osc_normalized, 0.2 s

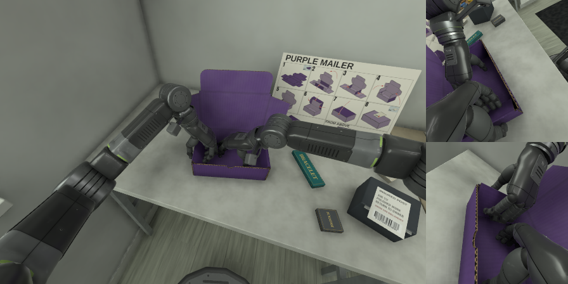R 500 -43 17, 1 2 -100, 53 85 2, 82, tips 14 -2 124, 21 94 125, 4 94 125, -12 95 122, -27 95 107. L 481 73 50, -11 24 -96, 1 97 24, 32, tips 15 -23 124, 21 -68 125, 4 -72 125, -12 -72 121, -28 -68 109. Base. Head 3 44. Camera 108 3 545, 67 4 -74, 5 -100 0

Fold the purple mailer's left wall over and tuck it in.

[0.002, -0.002, -0.001, 0.000, 0.000, 0.000, -0.39, 0.004, 0.008, 0.006, 0.000, 0.000, 0.000, 0.000, 0.000, 0.000, 0.000, 0.000, 0.000, 0.000, 0.000, 0.000, 0.002, -0.001, -0.025, -0.056, -0.002, 0.000, 0.28, 0.003, 0.007, 0.002, -0.001, -0.021, 0.002, 0.000, -0.006, 0.000, 0.000, -0.008, 0.000, 0.000, -0.021, 0.000, 0.000, 0.000, 0.000, 0.000, 0.000]
